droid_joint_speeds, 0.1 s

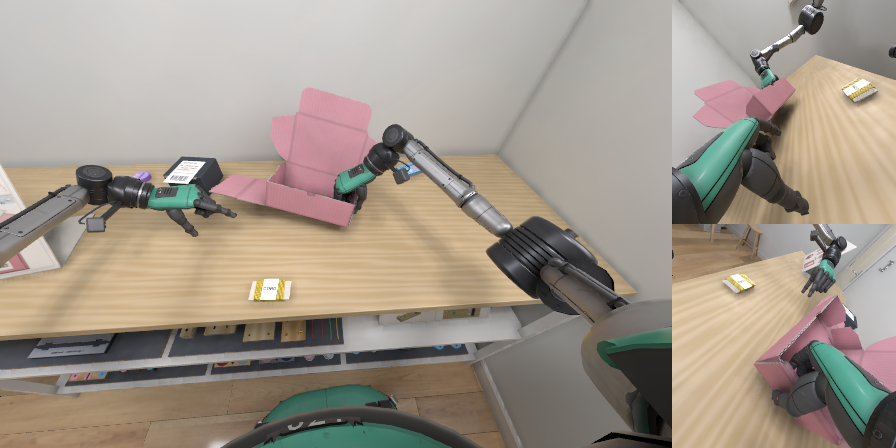R joints 57 28 -44 69 83 -82 -63, 554 -115 50, -1 1 -100, 4 100 1, 8, tips 15 30 124, 15 63 125, 6 44 74, -10 40 66, -21 39 59. L joints 62 50 -61 62 130 -75 -90, 544 239 58, 4 -37 -93, -9 92 -38, 72, tips 15 12 123, 15 -105 123, 6 -44 75, -10 -40 66, -21 -39 60. Torso joints 284. Base. Head -8 43. Camera 118 -12 488, 66 -11 -74, -14 -99 1

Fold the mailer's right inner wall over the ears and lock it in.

[0.00, 0.00, 0.00, 0.00, 0.00, 0.00, 0.00, 1.00, 0.000, 0.000, 0.000, 0.000, 0.000, 0.000, 0.000, 0.000, 0.000, 0.000, 0.000, 0.000, 0.000, 0.000, 0.000, 0.00, 0.00, 0.00, 0.00, 0.00, 0.00, 0.00, 0.25, 0.000, 0.000, 0.000, 0.000, 0.000, 0.000, 0.000, 0.000, 0.000, 0.000, 0.000, 0.000, 0.000, 0.000, 0.000, 0.000, 0.000, 0.000, 0.00, 0.00, 0.00]
